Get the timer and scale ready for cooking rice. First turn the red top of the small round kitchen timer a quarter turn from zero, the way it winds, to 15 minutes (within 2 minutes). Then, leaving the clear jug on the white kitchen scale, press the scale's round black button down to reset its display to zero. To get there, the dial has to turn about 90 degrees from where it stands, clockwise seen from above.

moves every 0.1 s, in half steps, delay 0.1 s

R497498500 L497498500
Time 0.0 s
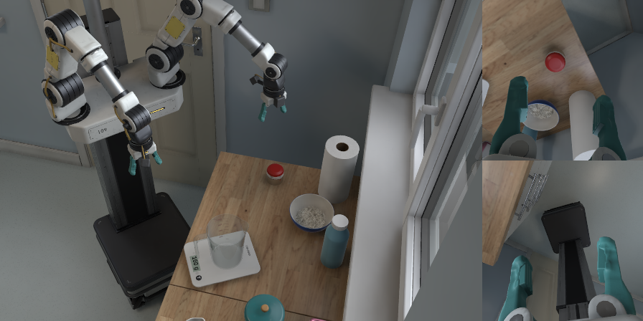C547 R429803523500600500414500449072e379706565 L529801581500600500586500551072e467710611

R497502500 L497502500
R496512502e500514500 L497512500e500514500
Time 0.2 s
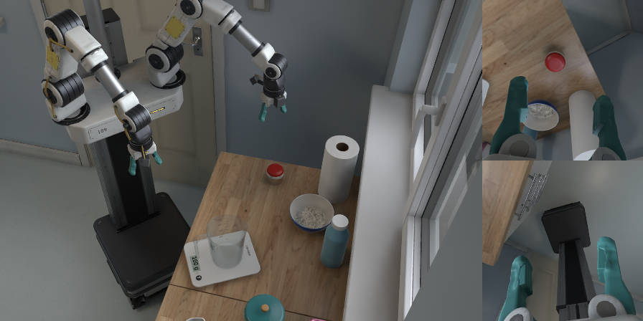C547 R429803523500600500414500449072e380706565 L529801581500600500586500551072e467710611

R496528502e500530500 L496526502e500530500
R497540500e500542500 L496540502e500542500
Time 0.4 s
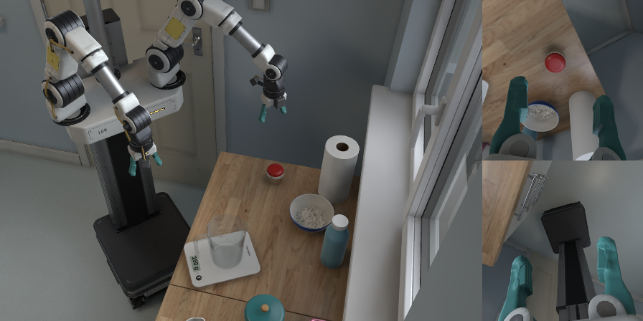C547 R428805523500600500414500449072e380707565 L529803581500600500586500551072e467711611

R497550500e504546495 L497550500e503546497
R499552502e505546497 L497550500e504546498
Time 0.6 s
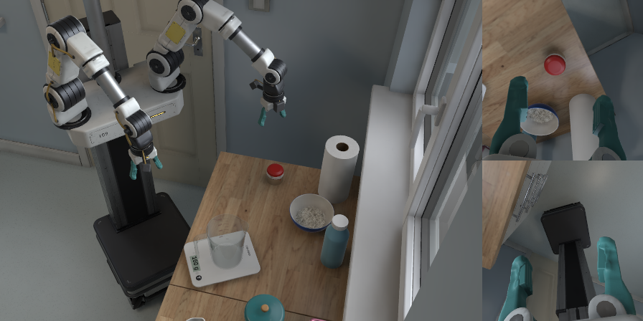C547 R429809523500600500414500449072e380711565 L529808582500600500586500551072e467715611

R499548502e501546498 L497546500e501546498
R497546500e501546498 L499544502e500546500
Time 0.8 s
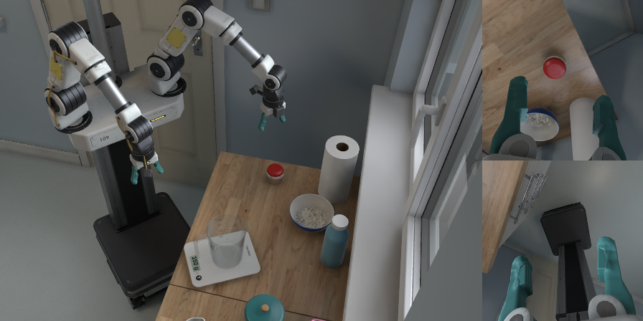C547 R429815523500600500414500449072e380715565 L529813581500600500586500551072e467720611

R496544502e500546500 L497544500e501546498
R496544502e500546500 L497542500e500546500
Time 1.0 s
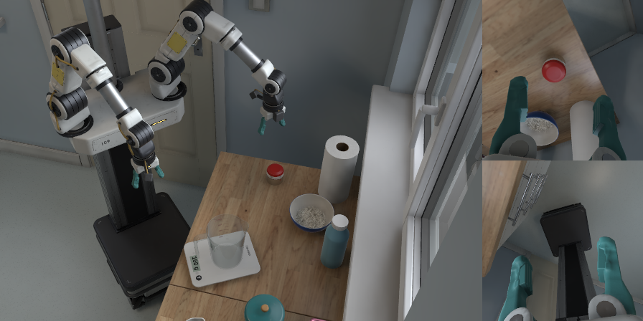C547 R429820523500600500414500449072e380720565 L529818581500600500586500551072e467724611

R497542500e500546500 L497540500e500546500
R497544500e500546500 L499542502e500546500
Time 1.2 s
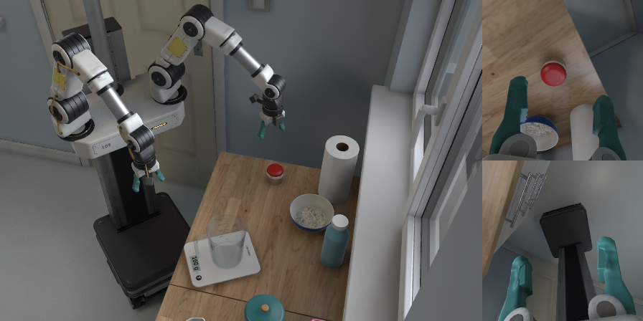C547 R428824524500600500414500449072e380725565 L529822581500600500586500551072e468729611

R497542500e500546500 L497542503e500546500
R499544502e500546500 L496544502e500546500
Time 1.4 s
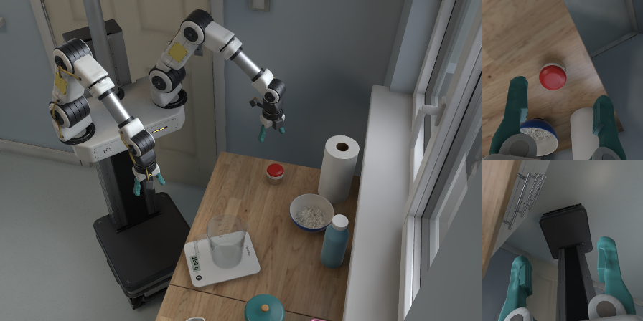C547 R428829523500600500414500449072e380729565 L529827581500600500586500551072e467733611

R499542502e500546500 L497542500e500546500
R497538500e499544502 L497538500e499544502
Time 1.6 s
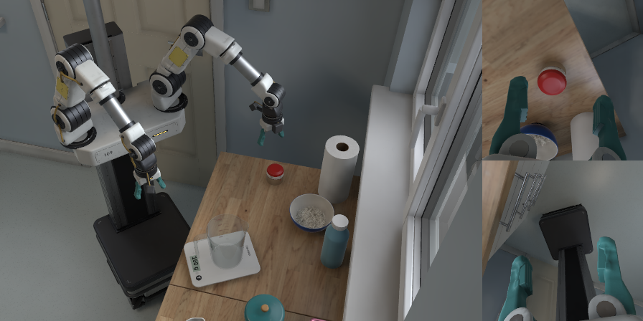C547 R429833524500600500414500449072e380734565 L529831582500600500586500551072e467738611

R497528500e495540503 L497528500e496540502
R497514500
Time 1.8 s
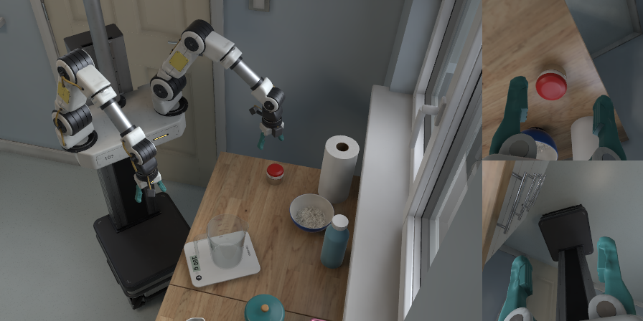C547 R429837523500600500414500449072e380738565 L529835581500600500586500551072e467743611

hold
hold
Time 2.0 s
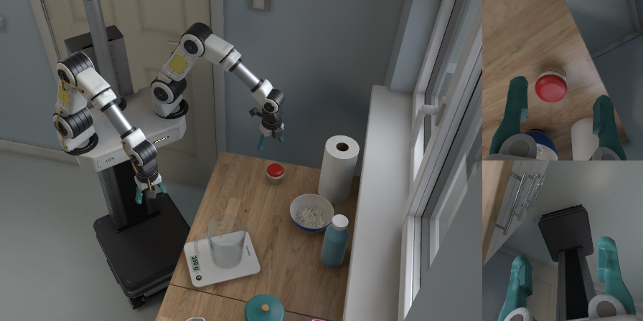C547 R429838523500600500414500449072e379741565 L529836581500600500586500551072e467745611

hold
hold
hold
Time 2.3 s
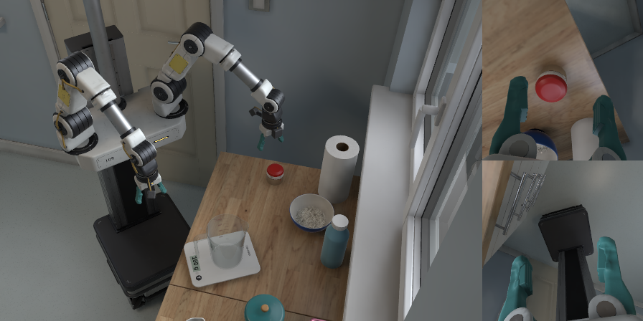C547 R429838523500600500414500449072e380741565 L529836581500600500586500551072e467745611

L501506493
L506516481
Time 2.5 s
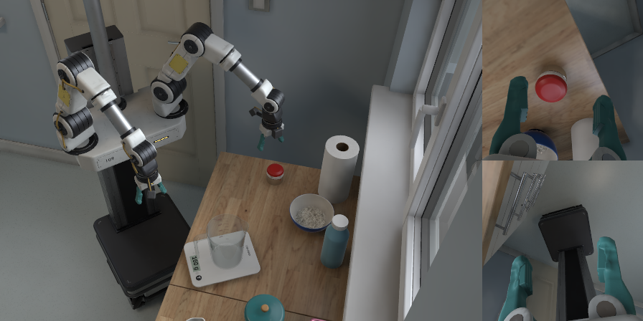C547 R429838523500600500414500449072e380741565 L529836581500600500586500551072e467745611

L512532461500500497500
L518546447498500496500
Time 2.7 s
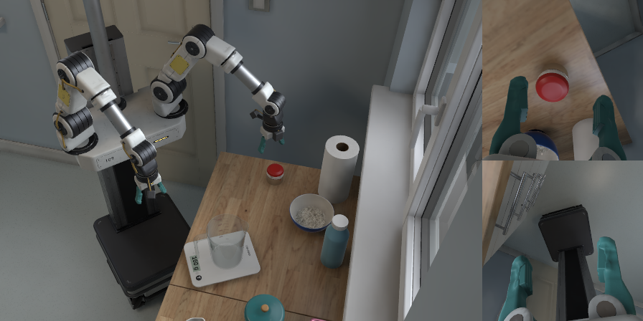C547 R428838523500600500414500449072e380741565 L530838579500600500586500551072e468746610

L518556447
L514560459
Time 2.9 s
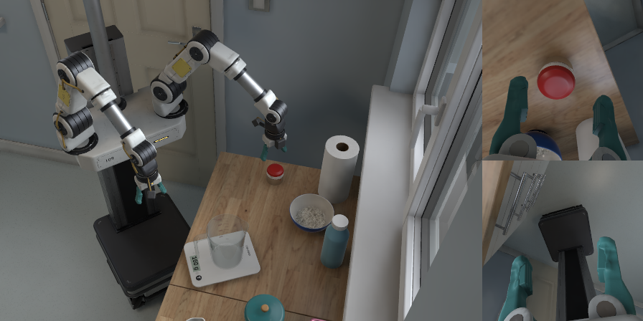C547 R429838523500600500414500449072e380741565 L532844573501600500586499551072e472749607

L507562477
L501560490500500500500
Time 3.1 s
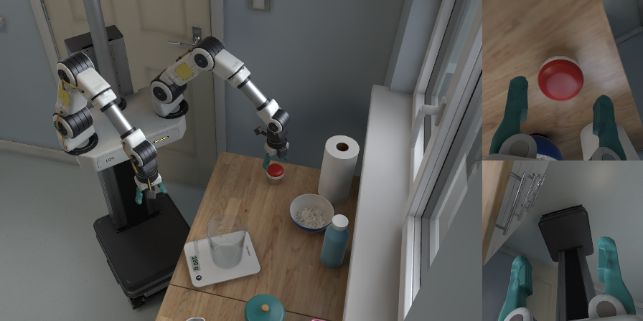C547 R429838523500600500414500449072e380741565 L533850570501600500586500551072e475753604

L498548499
L497534500
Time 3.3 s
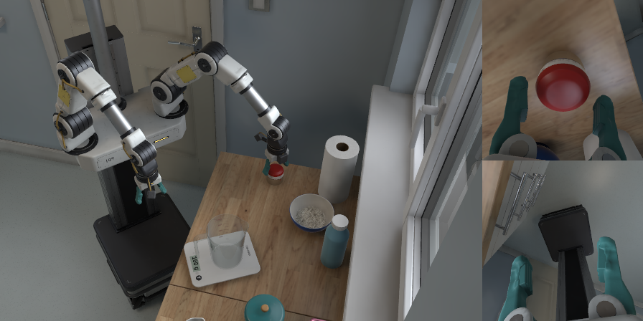C547 R429838523500600500414500449072e379741565 L534856569500600500586500551072e478756602

L497518503
L497506500500500500500
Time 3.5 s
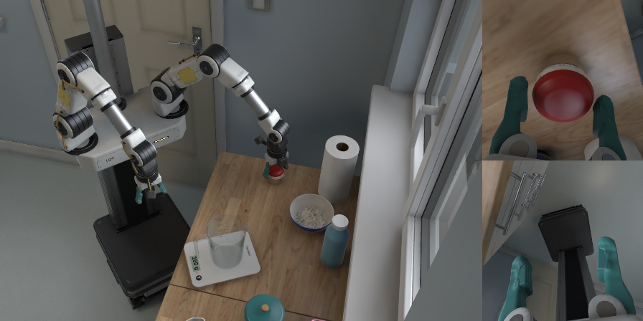C547 R429838523500600500414500449072e379741565 L534859569500600500586500551072e480758601

hold
L497498500500500500483
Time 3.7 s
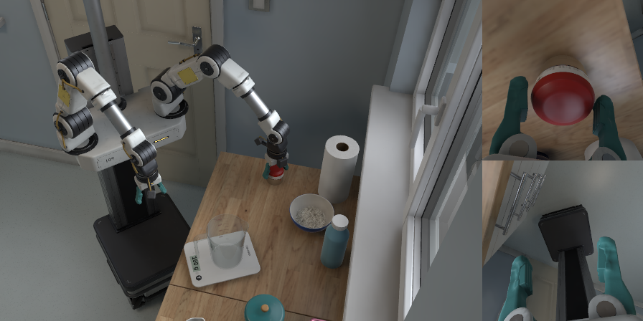C547 R429838523500600500414500449072e379741565 L534860569500600500586500551072e480759600

hold
hold
hold
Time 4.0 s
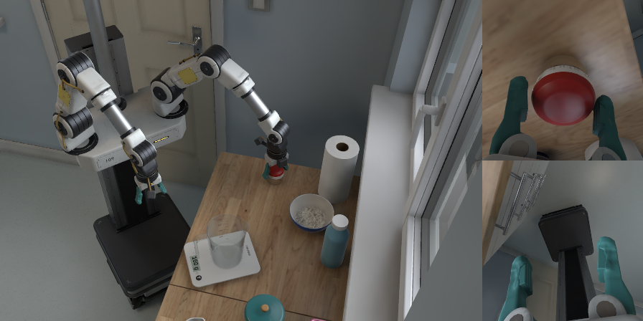C547 R429838523500600500414500449072e380741565 L534860569500600500586500551072e480759600

hold
hold
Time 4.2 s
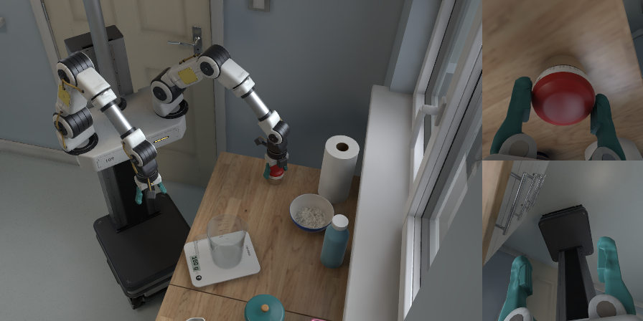C547 R429838523500600500414500449072e380741565 L534860569500600500586500551062e480759600

hold
L499500502500504500491
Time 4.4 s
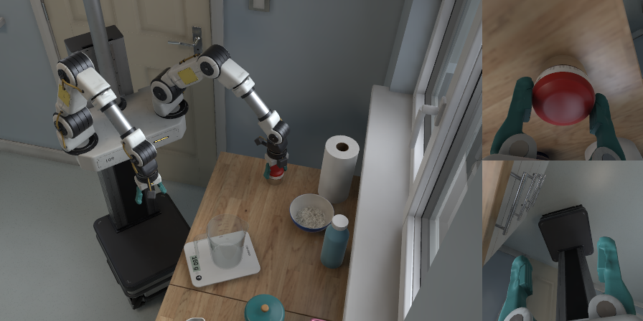C547 R429838523500600500414500449072e380741565 L534860569500600500586500551062e480759600

L499502502500510500500
L499504502500530500500
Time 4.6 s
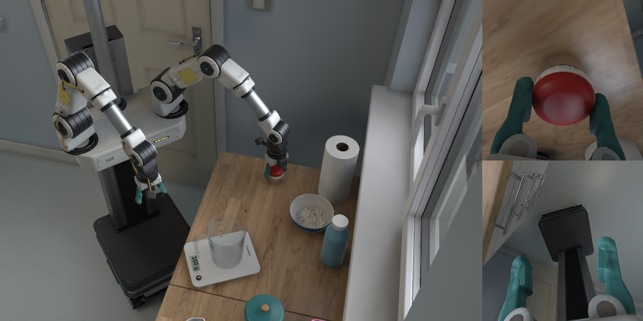C547 R429838523500600500414500449072e380741565 L534860569500600500586500550062e480759601

R499498502 L499504502500554500500
L499504502500578500500
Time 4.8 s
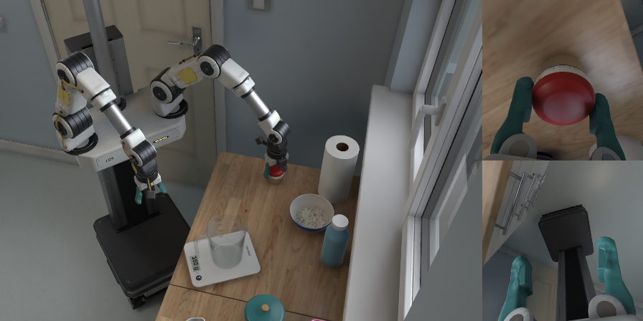C547 R428838523500600500414500449072e380741565 L534860569500600500590500543061e481759601

L499504502500596500500
L499504502500608500500
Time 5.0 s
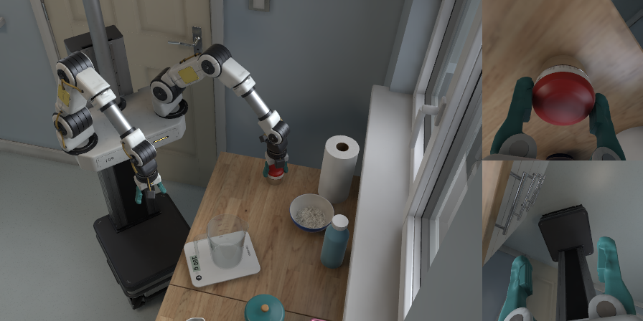C547 R428838523500600500414500449072e380741565 L533860569500600500598500520061e481759602

L499504502500614500500
L499504502500614500500
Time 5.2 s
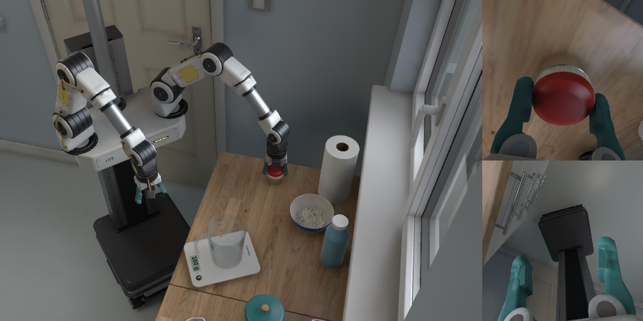C547 R428838523500600500414500449072e380741565 L533860569500600500599500484061e483759604

L500504500500608500500
L500504500500592500500
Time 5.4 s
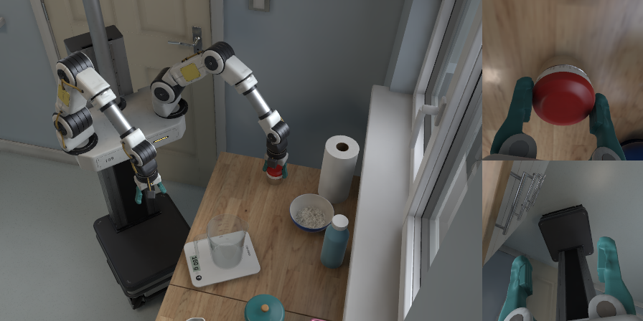C547 R428838523500600500414500449072e380741565 L533860569500600500585500448061e484760607

L500504500500574500500
L499504502500544500500
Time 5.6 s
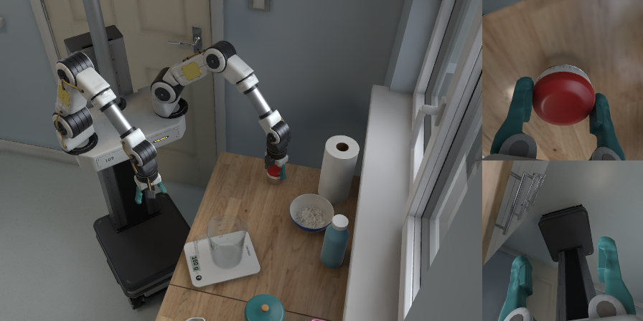C547 R428838524500600500414500449072e380741565 L533860569500600500564500423061e485760609

L497504500
hold
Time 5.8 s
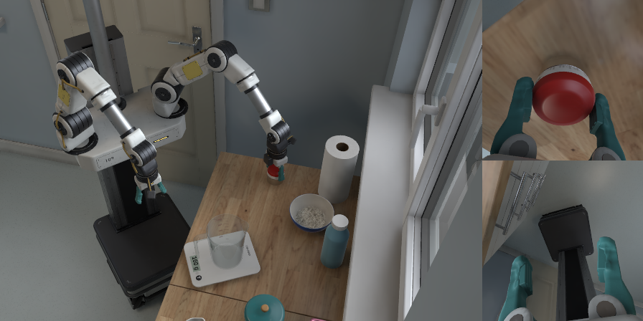C547 R428838523500600500414500449072e380741565 L534860569500600500549500413061e486760610

hold
L497504500500500500511
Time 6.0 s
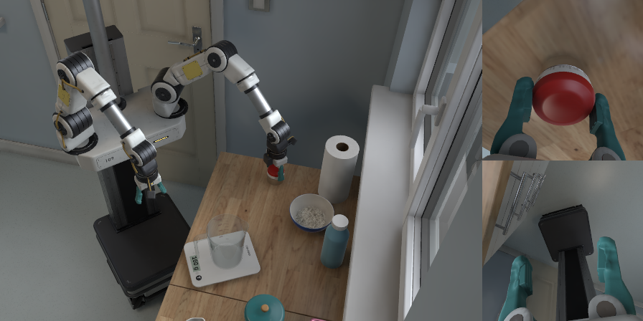C547 R428838523500600500414500449072e380741565 L534860569500600500548500412061e486760610

hold
hold
hold
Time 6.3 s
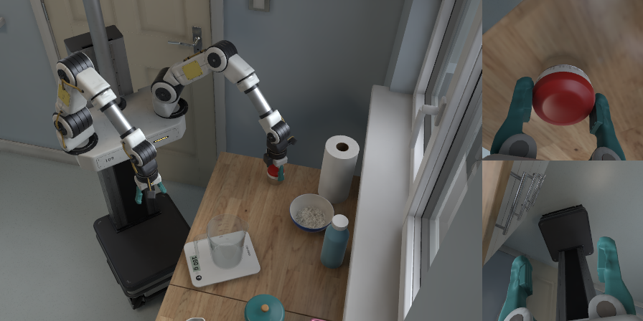C547 R428838523500600500414500449072e380741565 L534860569500600500548500412061e486760610

hold
hold
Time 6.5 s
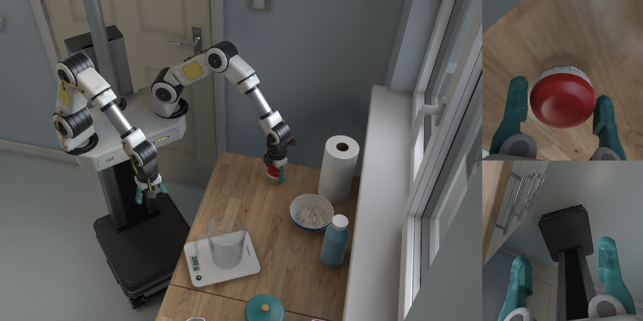C547 R429838523500600500414500449072e380741565 L534861569500600500548500412072e486761610

R497500497500500497460 L497490500
R500502487500502494460 L497484500498500499500
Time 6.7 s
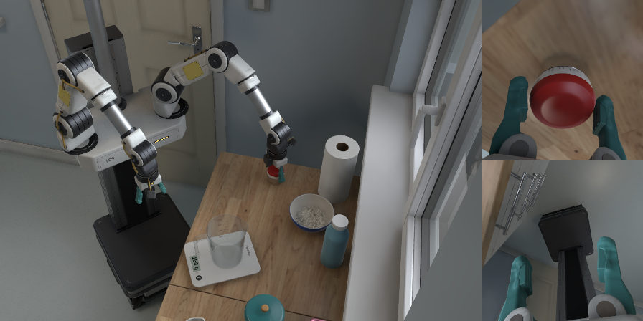C547 R429838523500600500414500449072e379741565 L534860569500600500548500412072e486761610

R506504471500506487460 L499468502497500497500
R512508452503510479500 L497448500498500496500
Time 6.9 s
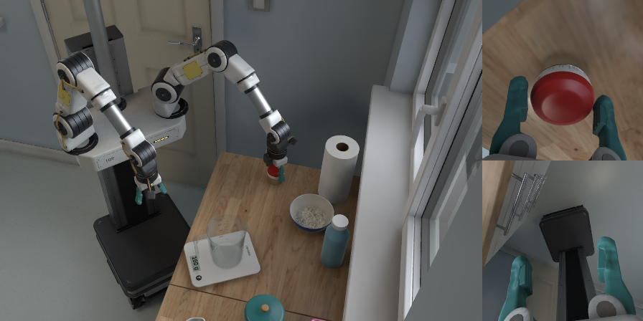C547 R429838523501600500414501449072e380741565 L534859569500600500548500412072e485760610

R516512435502512470460 L497426500497500495500
R519514422501514464467 L498410499497500492500
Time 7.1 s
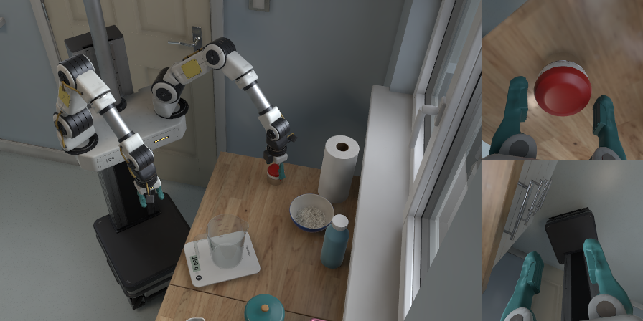C547 R430839518507600501413507452032e380742563 L534855569502600499548498412072e483757611

R523514414502516460500 L500406500495500490500
R523514412502516460500 L500414500493502489500
